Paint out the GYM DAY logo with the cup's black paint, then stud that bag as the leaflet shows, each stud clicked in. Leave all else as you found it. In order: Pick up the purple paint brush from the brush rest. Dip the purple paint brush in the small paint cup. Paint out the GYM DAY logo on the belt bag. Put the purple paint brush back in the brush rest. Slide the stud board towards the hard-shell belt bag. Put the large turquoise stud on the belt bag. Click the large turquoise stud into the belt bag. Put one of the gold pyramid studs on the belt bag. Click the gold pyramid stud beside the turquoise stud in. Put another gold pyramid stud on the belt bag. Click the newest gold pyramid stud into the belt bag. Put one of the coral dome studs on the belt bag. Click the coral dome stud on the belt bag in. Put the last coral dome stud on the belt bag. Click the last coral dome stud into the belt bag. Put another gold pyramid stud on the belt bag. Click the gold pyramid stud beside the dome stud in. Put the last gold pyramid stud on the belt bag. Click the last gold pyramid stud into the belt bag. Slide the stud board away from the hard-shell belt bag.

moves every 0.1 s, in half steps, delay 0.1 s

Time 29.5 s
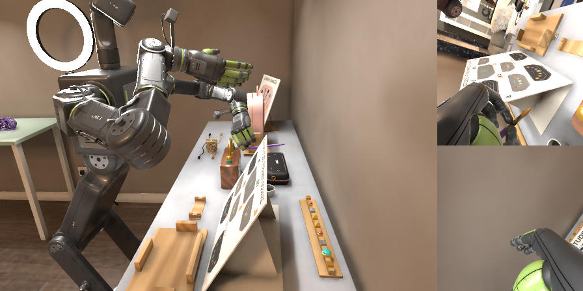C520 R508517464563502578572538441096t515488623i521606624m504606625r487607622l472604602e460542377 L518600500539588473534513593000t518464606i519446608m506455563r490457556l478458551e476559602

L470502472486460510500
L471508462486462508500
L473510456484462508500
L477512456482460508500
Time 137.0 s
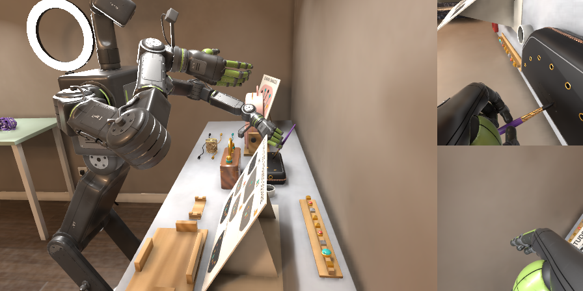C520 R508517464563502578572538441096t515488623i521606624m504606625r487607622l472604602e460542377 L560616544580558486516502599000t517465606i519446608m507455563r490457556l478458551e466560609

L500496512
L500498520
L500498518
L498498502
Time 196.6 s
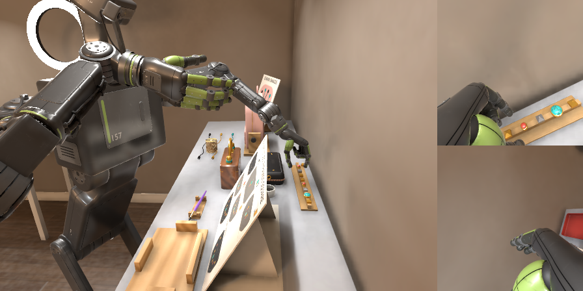C520 R497518402586502550546538420096t515488623i521606624m504606625r487607622l472604602e423542337 L565619504497597475401500513023t515480625i515426626m506457574r490460566l479461560e494540570

L511496438500508500500 B496506523
L511498434500508500500 B496506523
L511496432500510500500 B496506524
L511496432500510500500e544512467 B495506524
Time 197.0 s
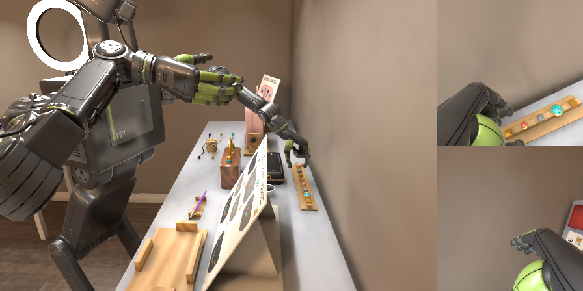C520 R501517411583502556551538423096t515488623i521606624m504606625r487607622l472604602e431542342 L565619504496597475401500513023t515480625i515426626m506457574r490460566l479461560e494545573

L511496434500510498500 B495506524
L511494432500510498500 B496506525
L511498432500510500500 B496506525
L513498432500510500500 B496506524
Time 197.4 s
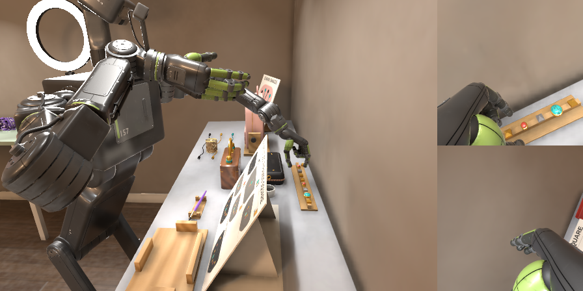C520 R504517421578502562557538427096t515488623i521606624m504606625r487607622l472604602e440542347 L565618504497597475401500513023t515480625i515426626m506457574r490460566l479461560e495547575

L511496432500510500500 B496506524
L511496432500510500500 B496506524
L511496434500508498500 B495506524
L509496436500508498500 B495506524
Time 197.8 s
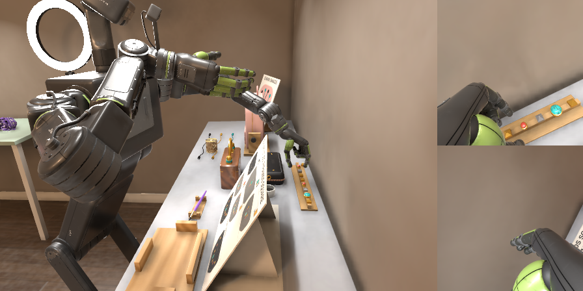C520 R507517431573502568562538432096t515488623i521606624m504606625r487607622l472604602e448541352 L565619504496597475401500513023t515480625i515426626m506457574r490460566l479461560e495550576

L509496438500510500500 B496506523
L511496438500510500500 B496506522
L511498438500508500500e535502460 B496506521
L509498442500508500500 B497505521
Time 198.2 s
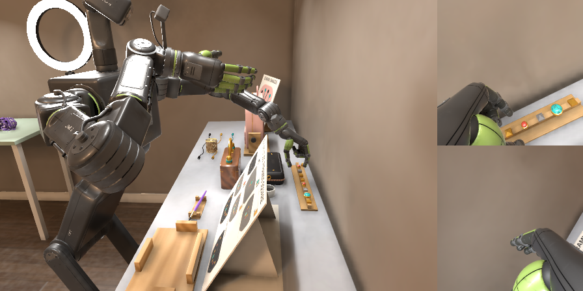C520 R509517441568502573567538436096t515488623i521606624m504606625r487607622l472604602e456541358 L565618504496597475401500513023t515480625i515426626m506457574r490460566l479461560e494552577

L509496444500508498500 B497505520
L509496446500508498500 B496505519
L507496448500506500500 B496505518
L507496452500506500500 B497504518
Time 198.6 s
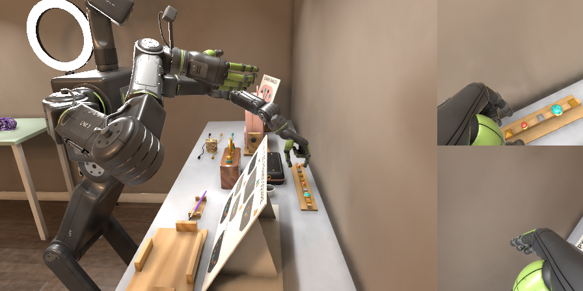C520 R510518449564502577571538440096t515488623i521606624m504606625r487607622l472604602e462541363 L565619504497597475401500513023t515480625i515426626m506457574r490460566l479461560e493553577

L507496456500506500500 B498504517
L507498460500506500500 B498504515
L507498460500506498500 B497504513
L506498464500504498500 B497503512
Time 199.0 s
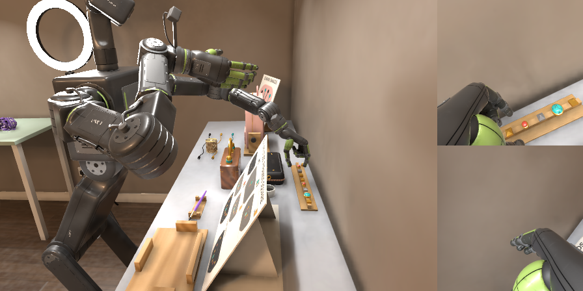C520 R510517456560502580574538444096t515488623i521606624m504606625r487607622l472604602e466541368 L565619504496597475401500513023t515480625i515426626m506457574r490460566l479461560e492554576

L502496468500504500500 B498503511
L502496474500504500500 B499502510
L504496476 B499502509
L504498480500502500500 B499502507
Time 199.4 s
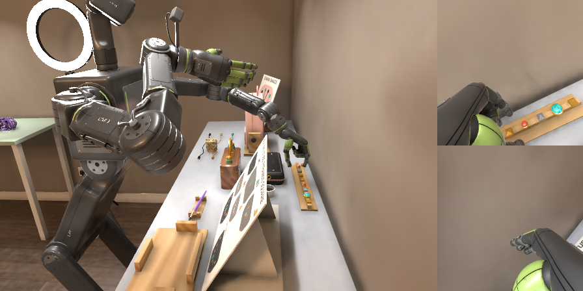C520 R510517461558502582575538446096t515488623i521606624m504606625r487607622l472604602e468541370 L565618504497597475401500513023t515480625i515426626m506457574r490460566l479461560e491555576

L502498484500504500500e508496488 B499502505
L500498488e508494490 B499501504
B499500503
L498498496
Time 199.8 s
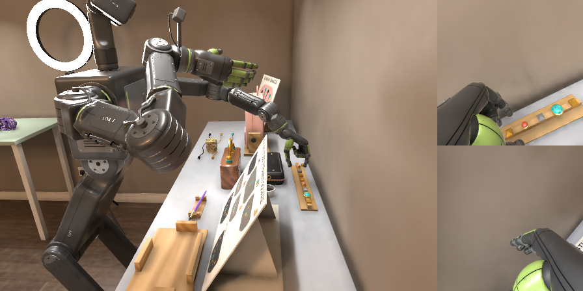C520 R510518463556502583576538447096t515488623i521606624m504606625r487607622l472604602e470541372 L565619505497597474401500513023t515480625i515426626m506457574r490460566l479461560e491554575

hold
hold
hold
hold
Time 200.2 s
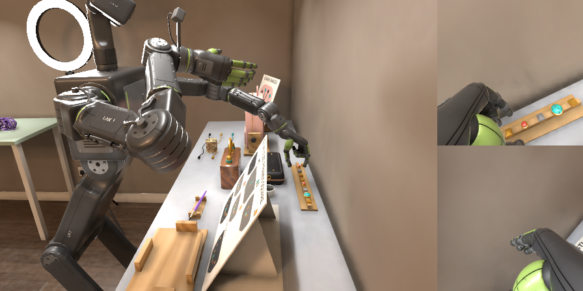C520 R510517463556502583576538448096t515488623i521606624m504606625r487607622l472604602e470541372 L565618504497597475401500512023t515480625i515426626m506457574r490460566l479461560e491554575

hold
L502506486498500500500
L506516470494500500500
L509528456490500500500
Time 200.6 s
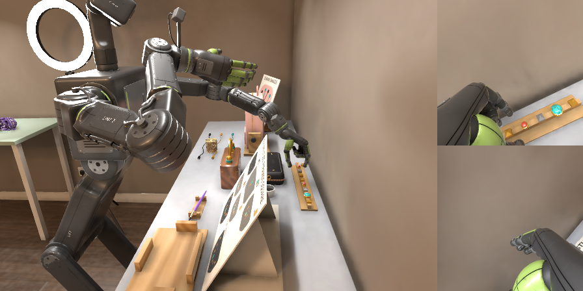C520 R510517463556502583576538447096t515488623i521606624m504606625r487607622l472604602e470541372 L566620502496596473401500513023t515480625i515426626m506457574r490460566l479461560e492556573

L511534448490502500500
L511532446490502500500
L509528452490500500500
L508522464492500500500
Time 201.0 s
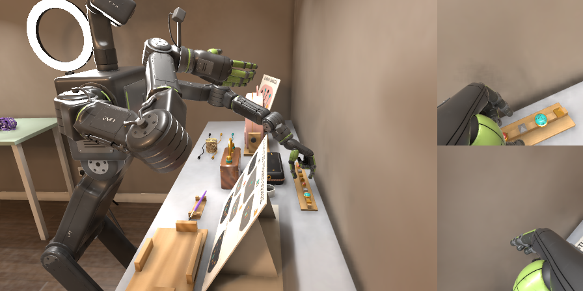C520 R510517463556502583576538447096t515488623i521606624m504606625r487607622l472604602e470541372 L568627491495594466401500514023t515480625i515426626m506457574r490460566l479461560e495562564

L504514476494500500500
L500506488
L498500496
hold
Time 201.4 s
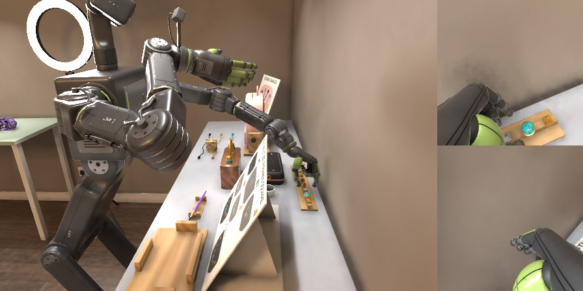C520 R510517463556502583576538447096t515488623i521606624m504606625r487607622l472604602e470541372 L569630486495593463401500514023t515480625i515426626m506457574r490460566l479461560e496564561

hold
hold
hold
L498498502
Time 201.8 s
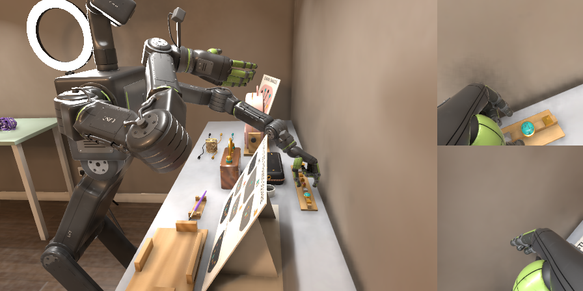C520 R510517463556502583576538448096t515488623i521606624m504606625r487607622l472604602e470541372 L569630486495593463401500514023t515480625i515426626m506457574r490460566l479461560e496564561

hold
hold
hold
L496508486
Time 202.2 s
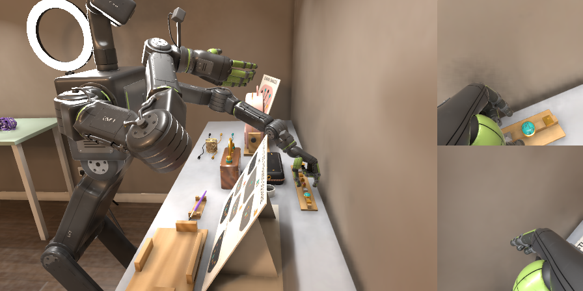C520 R510517463556502583576538448096t515488623i521606624m504606625r487607622l472604602e470541372 L569630486495593463401500514023t515480625i515426626m506457574r490460566l479461560e496564561

L494518474
L494522472
L496518480
L498518490e504504482
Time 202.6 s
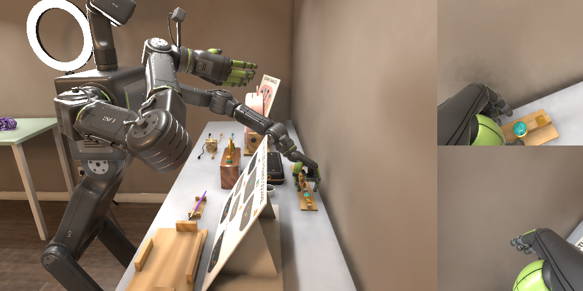C520 R510517463556502583576538447096t515488623i521606624m504606625r487607622l472604602e470541372 L569634482495593463401500514023t515480625i515426626m506457574r490460566l479461560e496567556

L498516496
hold
hold
hold
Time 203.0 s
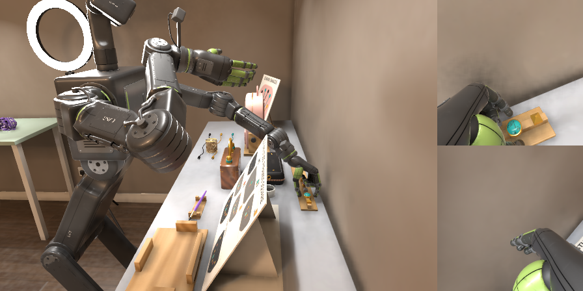C520 R510517463556502583576538448096t515488623i521606624m504606625r487607622l472604602e470541372 L569637481495593463401500514023t515480625i515426626m506457574r490460566l479461560e496567555

Lt500492500i500506500
hold
Lt500493500i500506500
Lt500494500i500506500
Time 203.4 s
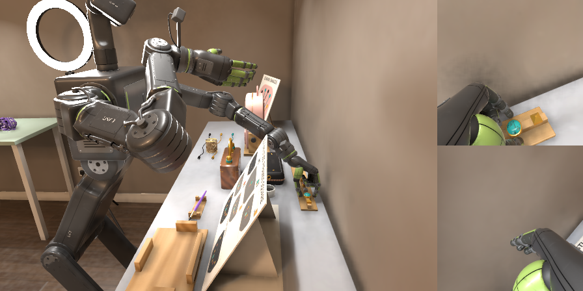C520 R510517463556502583576538448096t515488623i521606624m504606625r487607622l472604602e470541372 L569637481495593463401500514014t515473625i515431626m506457574r490460566l479461560e496567555

Lt500498500i500506500
Lt500500499
Lt501494498i501506498l500500499
Lt501489497i501509497m500500498r500500497l500500498
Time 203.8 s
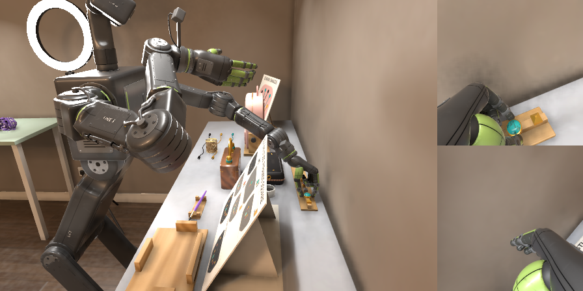C520 R510517463556502583576538448096t515488623i521606624m504606625r487607622l472604602e470541372 L569637481495593463401500514012t515473625i515435626m506457574r490460566l479461560e496567555

L496496500t502485496i502511496m500500497l501500497
L496480502m500500497r500500497
L496462506t501487497m500500497r500500497l501499497
L492444512t501491498i501508498m500500497
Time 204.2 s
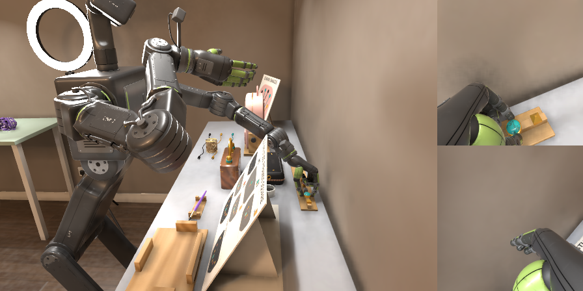C520 R510517463556502583576538448096t515488623i521606624m504606625r487607622l472604602e470541372 L569634481495593463401500514010t515471624i516435625m507457571r490460563l479461557e496565557

L486434522t500495499i500505499m500500497r500500497l500500498
L477442542m500500497r499499498l500500498
L467462562t501493498i501507498
L461480579t501492498i501508498m500499498r500499499l500499499e467480574
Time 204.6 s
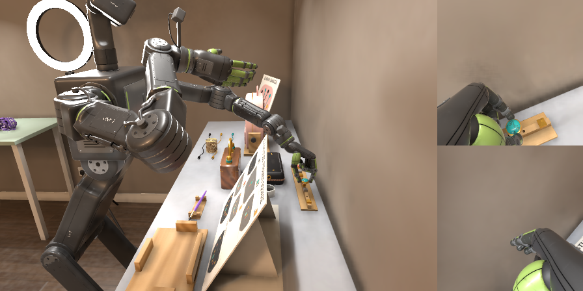C520 R510517463556502583576538448096t515488623i521606624m504606625r487607622l472604602e470541372 L565623488495593463401500513011t515471624i515434625m507456567r490459559l479460554e493560569

L459492587t501491498i501509498m500499498r500499498l500499499e459480577
L455498591t501489498i501510498m500499498l500499499
L455498591t501488497i502511497m500499498r500499498l500499498
L455498589i502512497
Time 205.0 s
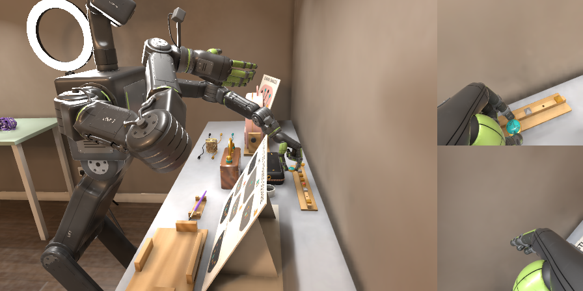C520 R510517463556502583576538448096t515488623i521606624m504606625r487607622l472604602e470542372 L557621507495593463401500513011t515471624i515435626m507455565r490458558l478459552e483557586

L455498589m500500499r500499498
L457498589t501490497i501510497m500500499
L455500591t501492498
L455500589i501508498e437476547
